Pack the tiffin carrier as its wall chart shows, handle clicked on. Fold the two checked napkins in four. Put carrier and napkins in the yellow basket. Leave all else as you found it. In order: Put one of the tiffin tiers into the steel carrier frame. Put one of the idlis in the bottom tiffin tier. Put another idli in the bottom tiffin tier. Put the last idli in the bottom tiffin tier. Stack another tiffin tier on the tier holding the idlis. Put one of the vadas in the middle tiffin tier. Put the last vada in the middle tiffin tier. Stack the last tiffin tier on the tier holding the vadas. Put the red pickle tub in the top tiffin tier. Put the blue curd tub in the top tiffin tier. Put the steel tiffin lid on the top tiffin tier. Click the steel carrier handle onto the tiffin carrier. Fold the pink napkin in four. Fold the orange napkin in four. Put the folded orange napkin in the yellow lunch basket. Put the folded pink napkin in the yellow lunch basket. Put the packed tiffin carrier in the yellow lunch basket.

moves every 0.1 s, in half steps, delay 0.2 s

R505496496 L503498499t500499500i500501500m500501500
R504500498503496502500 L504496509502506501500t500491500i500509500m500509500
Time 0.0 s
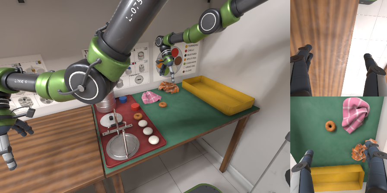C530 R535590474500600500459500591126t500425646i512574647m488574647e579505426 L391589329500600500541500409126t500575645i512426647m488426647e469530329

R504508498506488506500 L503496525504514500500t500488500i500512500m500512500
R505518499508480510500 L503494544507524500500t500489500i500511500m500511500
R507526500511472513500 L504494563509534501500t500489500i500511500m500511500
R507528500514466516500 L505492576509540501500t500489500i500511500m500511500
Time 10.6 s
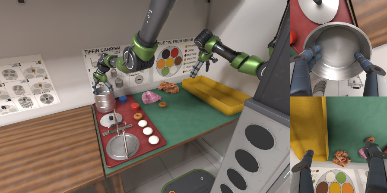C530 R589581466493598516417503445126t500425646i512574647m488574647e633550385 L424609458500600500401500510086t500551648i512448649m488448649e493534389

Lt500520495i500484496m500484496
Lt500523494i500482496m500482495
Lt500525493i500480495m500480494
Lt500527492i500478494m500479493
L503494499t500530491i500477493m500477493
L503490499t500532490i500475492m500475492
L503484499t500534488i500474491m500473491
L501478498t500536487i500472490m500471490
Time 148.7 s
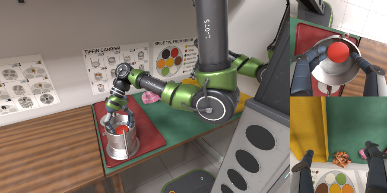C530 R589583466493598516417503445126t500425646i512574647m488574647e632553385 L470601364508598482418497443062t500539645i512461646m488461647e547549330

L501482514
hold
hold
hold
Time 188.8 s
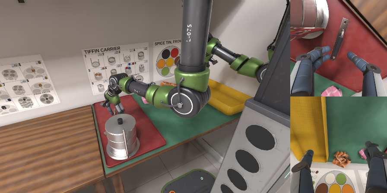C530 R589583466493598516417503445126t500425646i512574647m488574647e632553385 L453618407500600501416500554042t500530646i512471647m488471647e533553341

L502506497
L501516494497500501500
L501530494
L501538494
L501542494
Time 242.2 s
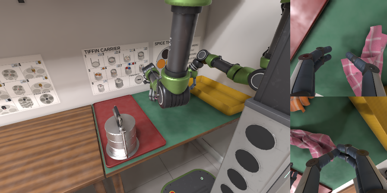C530 R573611469500600500596500473000t500495641i512504644m488503643e629560387 L515623459500600499549501587036t500527646i512475647m488474647e523560360

L591536511500514500500
L576550509500512500500
L551556505
L527548502
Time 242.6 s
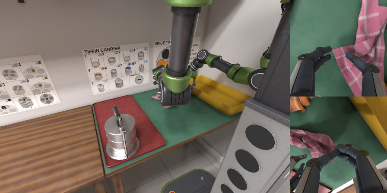C530 R573611469500600500596500473000t500495641i512504644m488503643e629560387 L531628461499600499557502582036t500527646i512474646m488474647e525559362

L512530500
hold
hold
hold
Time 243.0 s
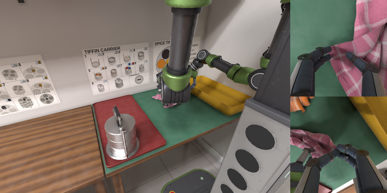C530 R573611469500600500596500473000t500495641i512504644m488503643e629560387 L536636462499600499559502581036t500527646i512474646m488474647e526559364

hold
L499504497
L499512497
L499516497
L500514500
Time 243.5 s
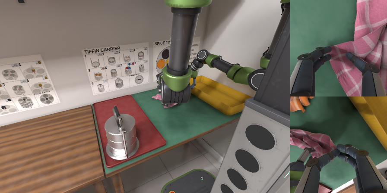C530 R573611469500600500596500473000t500495641i512504644m488503643e629560387 L536636462499600499559502581036t500527646i512474646m488474647e526559364

hold
hold
L499506497
Lm500501500
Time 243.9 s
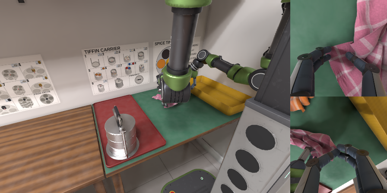C530 R574611469500600500596500473000t500495641i512504644m488503643e629560387 L536637462499600499559501581036t500526645i512474646m488473646e526559365

hold
Lm500502500
hold
Lt500502500
Lt500502501i500500501
hold
Lt500498500i500503500m500505500
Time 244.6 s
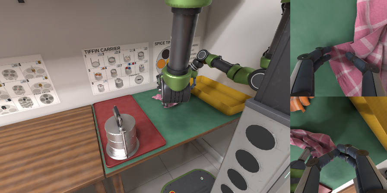C530 R573611469500600500596500473000t500495641i512504644m488503643e629560387 L536637462499600499559501581035t500526645i512474647m488474647e526559365

L499506497499500502500t500496500i500505500
L499504497496502502500t500495500m500505500
Li500505500m500505500
Lt500495500i500506500m500505500
L497506493499500502500t500495500i500505500m500505500
Lt500495500i500505500m500505500
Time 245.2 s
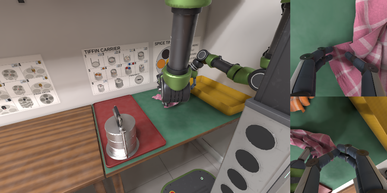C530 R574611469500600500596500473000t500495641i512504644m488503643e629560387 L536637463499600498559502580029t500524646i512479647m488479647e526559366

Lt500494500i500505500m500505500
Li500505500m500505500
Lt500493499i500505500m500505500
Lt500493499i500506500m500505500
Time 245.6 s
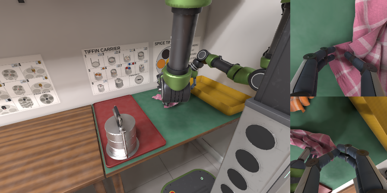C530 R574611469500600500596500473000t500495641i512504644m488503643e629560387 L536637463499600499559502581022t500523646i512485647m488484647e526559366

Lt500493499i500506500m500505500
Li500506500m500505500
L498506492t500494500i500506500m500505500
Lt500494500i500506500m500505500
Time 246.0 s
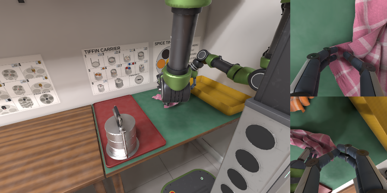C530 R574611469500600500596500473000t500495641i512504644m488503643e629560387 L536637463499600499559502581012t500519646i512491647m488490647e526559366

Lt500493500i500506500m500505500
Lt500492499i500505500m500506500
Lt500492499m500505500
Lt500492499
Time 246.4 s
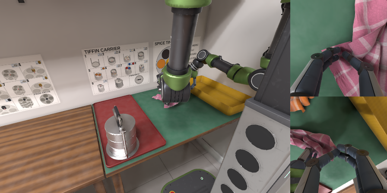C530 R574611469500600500596500473000t500495641i512504644m488503643e629560387 L536637463499600499559502581004t500517647i512497647m488495647e526559366

Lt500492499i500501499
Lt500492499
Lt500492499
Lt500492499
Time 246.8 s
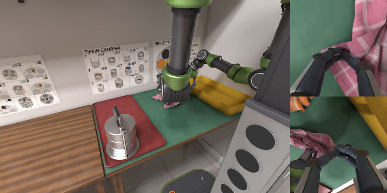C530 R574611469500600500596500473000t500495641i512504644m488503643e629560387 L536637463499600499559502581000t500511647i512500647m488499647e526559366

Lt500491498
Lt500492497i500504499m500505498
Lt500485492i500510495m500511494
Lt500478487i500516492m500517491
Lt500477486i500517490m500517490
Lt500479488i500516491m500516491
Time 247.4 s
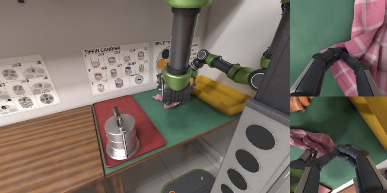C530 R574611469500600500596500473000t500495641i512504644m488503643e629560387 L536637463498600498559502581000t500507647i512500647m488499647e526559366

hold
hold
hold
L504498498501494498500
L505494499502488497500
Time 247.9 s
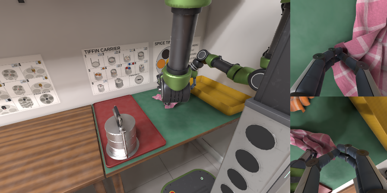C530 R573611469500600500596500473000t500495641i512504644m488503643e629560387 L536637462498600498559503581000t500504644i512501646m488501646e526559366

L511492502502480497500
L513492506501476498500
L511496505502480501500
hold
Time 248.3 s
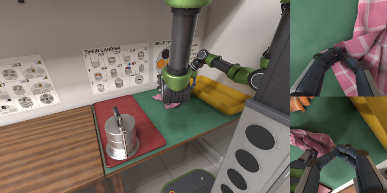C530 R573611469500600500596500473000t500495641i512504644m488503643e629561387 L537637463500600499553501585000t500504644i512501646m488501646e526559365

hold
Lm500515492
hold
hold
